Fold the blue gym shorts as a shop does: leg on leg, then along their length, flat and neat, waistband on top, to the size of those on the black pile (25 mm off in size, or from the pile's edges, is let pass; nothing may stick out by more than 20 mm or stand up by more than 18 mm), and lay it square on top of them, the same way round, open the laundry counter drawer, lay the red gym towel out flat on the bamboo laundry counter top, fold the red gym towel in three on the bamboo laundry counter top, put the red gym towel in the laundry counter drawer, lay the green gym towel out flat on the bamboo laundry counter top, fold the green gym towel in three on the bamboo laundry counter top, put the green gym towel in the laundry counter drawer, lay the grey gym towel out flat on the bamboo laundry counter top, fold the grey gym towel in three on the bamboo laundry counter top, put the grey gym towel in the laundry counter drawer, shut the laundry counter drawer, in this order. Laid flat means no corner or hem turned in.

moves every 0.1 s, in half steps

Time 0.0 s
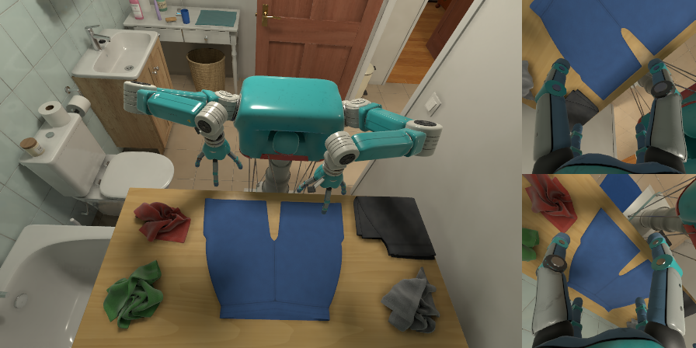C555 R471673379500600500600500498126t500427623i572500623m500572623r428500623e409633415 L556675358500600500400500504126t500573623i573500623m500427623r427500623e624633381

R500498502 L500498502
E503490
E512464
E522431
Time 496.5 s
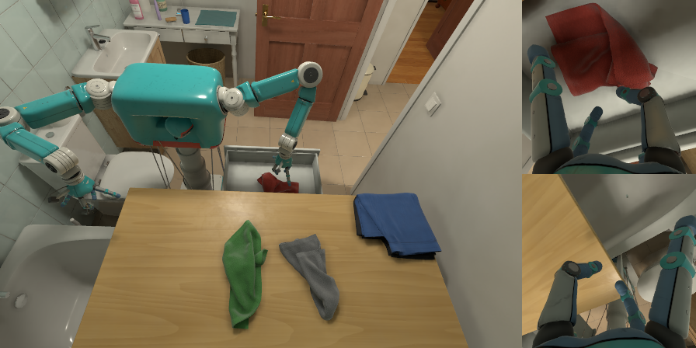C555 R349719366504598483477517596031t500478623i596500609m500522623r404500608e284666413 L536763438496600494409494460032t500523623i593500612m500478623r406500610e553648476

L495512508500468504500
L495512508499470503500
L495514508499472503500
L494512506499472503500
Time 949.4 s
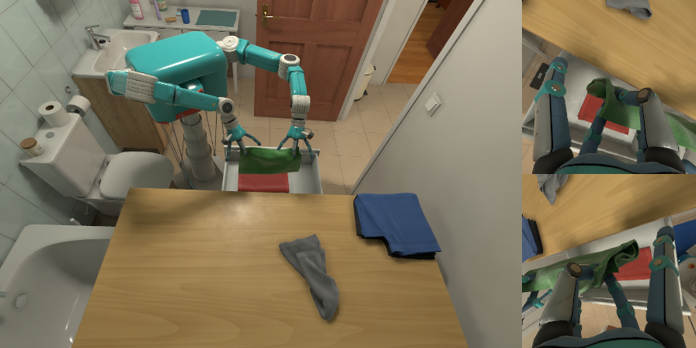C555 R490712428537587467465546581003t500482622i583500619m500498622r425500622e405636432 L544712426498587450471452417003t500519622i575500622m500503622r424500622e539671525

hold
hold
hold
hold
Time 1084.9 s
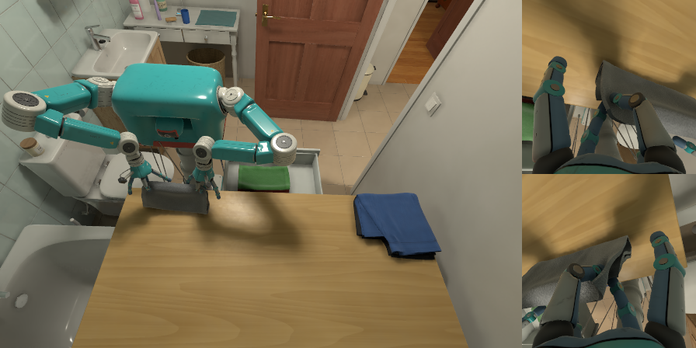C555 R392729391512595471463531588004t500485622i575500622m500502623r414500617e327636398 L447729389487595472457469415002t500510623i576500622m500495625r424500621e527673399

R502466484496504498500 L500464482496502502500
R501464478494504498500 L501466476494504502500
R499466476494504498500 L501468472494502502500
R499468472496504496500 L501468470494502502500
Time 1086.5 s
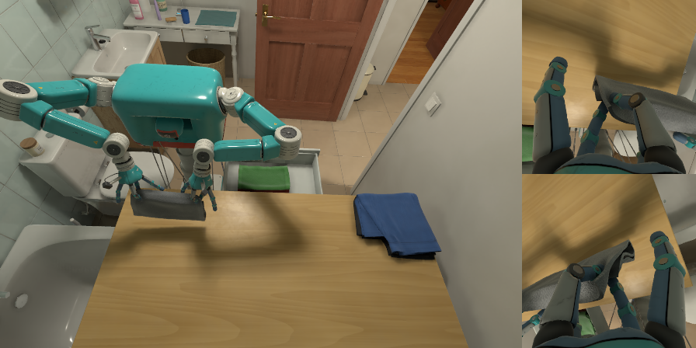C555 R393714372514592462472540587004t500484622i575500622m500501623r414500617e322630403 L448714369482591464454460421002t500510623i576500622m500495624r425500622e529666402

hold
hold
L500498504
hold
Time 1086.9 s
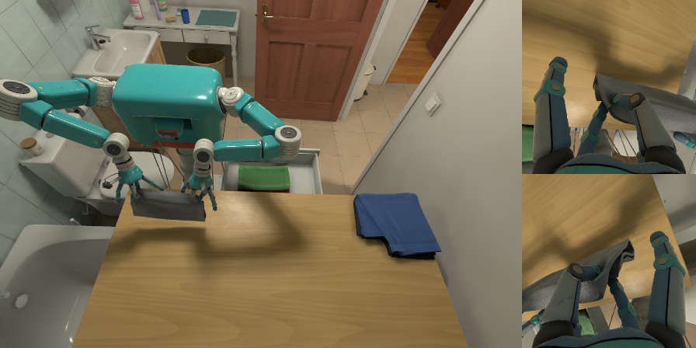C555 R393714372514592462472540587004t500484622i575500622m500501623r414500617e322630403 L448714369482591464454460421002t500510623i576500622m500495624r425500622e529666402

L500498502
hold
hold
hold
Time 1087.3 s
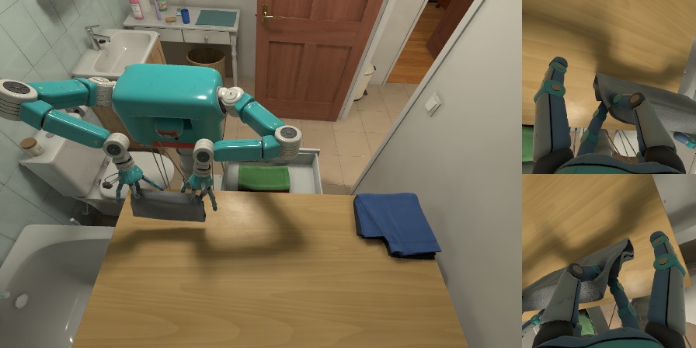C555 R393714372514592462472540587004t500484622i575500622m500501623r414500617e322630403 L448714369482591464454460421002t500510623i576500622m500495624r425500622e529666402

hold
hold
hold
R498504488500498500500 L498502494502498500500
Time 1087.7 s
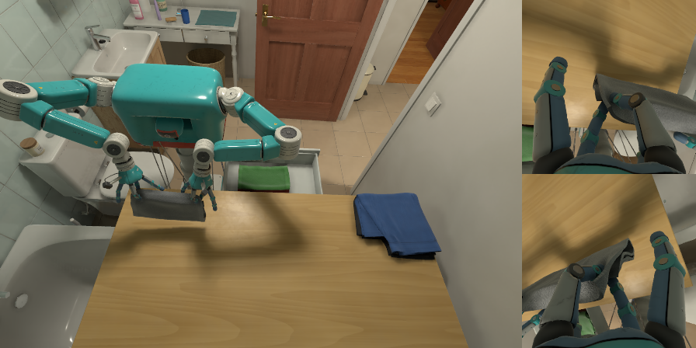C555 R393714372514592462471540587004t500484622i575500622m500501623r414500617e322630403 L448714369482592464454460421002t500510623i576500622m500495624r425500622e529666402

R497512476500496500500 L498506486e492500494
R495516474502496502500 L498510484502498500500
R493516478502494502500 L498510486502496500500
R496518482500494502500 L498512490502496500500
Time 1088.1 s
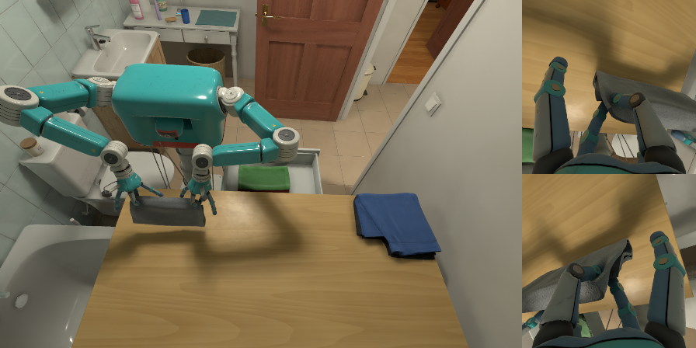C555 R392719366514592464467539586004t500484622i575500622m500501623r414500617e322633401 L447717365483592466456462419002t500510623i576500622m500495624r425500622e528667400

R496520484500494500500 L498514494502496500500
R498522492502494502500 L500516498502496500500
R498522500502496502500 L500518502502498500500
R500524512502498502500 L500520512502498500500
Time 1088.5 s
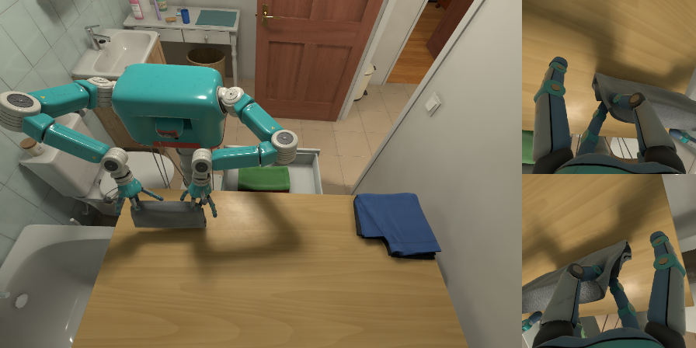C555 R391724365515593466464537585004t500484622i575500622m500502623r415500617e322637399 L447722365484593467458463417002t500510623i576500622m500495624r425500622e527669399

R501524522502498502500 L501524522504500498500
R501526530504500502500 L501526530504500498500
R501526534504500500500 L501526534504500498500
R501526534504500500500 L501526534
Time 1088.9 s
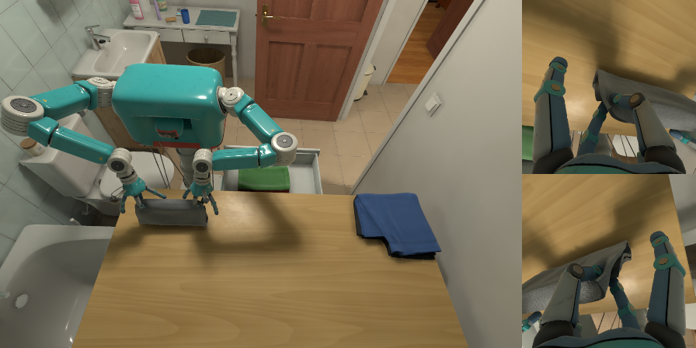C555 R391730371514594469463534586004t500485622i575500622m500502623r414500617e323640397 L447728371485594470458466416002t500510623i576500622m500495624r425500622e527672399

R501526532504500502500 L501526532504500498500
R503526532504500502500 L501526532504500498500
R503524532504500502500 L501526532504500498500
R501524532504500502500 L501526532504500498500
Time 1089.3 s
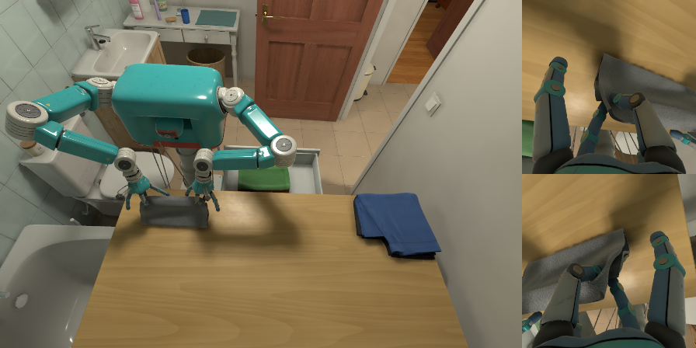C555 R392737378513595472462531587004t500485622i575500622m500502623r414500617e325643395 L448734378486595472457469415002t500510623i576500622m500495624r425500622e527676399

R501524530504500502500 L501524530504500498500
R501526530504500502500 L501526530504500498500e496512498
R501526530504500502500e514516492 L501526530504500498500
R501526528504500502500e516514492 L501524528504500498500
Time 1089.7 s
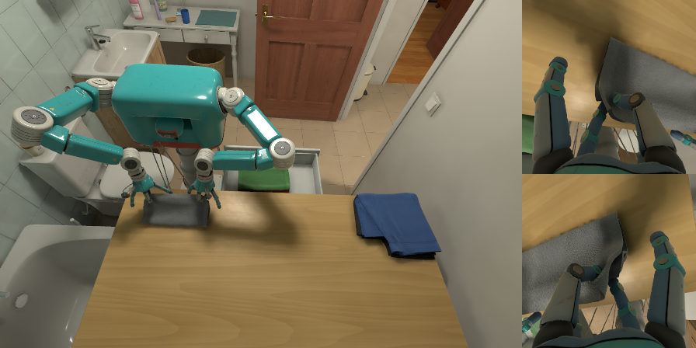C555 R392743384511596474462528588004t500485622i575500622m500502623r414500617e328647393 L448741384488596475457473414002t500510623i576500622m500495624r425500622e526679399

R501526526504500502500 L501524526506500498500
R501528526506500502500 L501526524506500498500
R501528524506500502500 L501526524504500498500
R503526522504500502500 L501524524504500498500
